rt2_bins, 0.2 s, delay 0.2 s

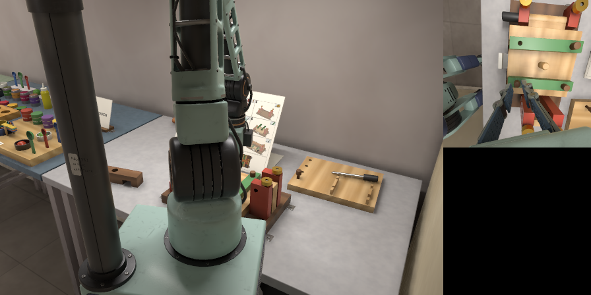R 347 9 971, 1 1 -100, 100 0 1, 24. Base. Camera -458 -131 1500, 87 18 -45, 20 -98 0

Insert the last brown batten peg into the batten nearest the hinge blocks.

0 128 128 131 128 128 128 210 128 128 128
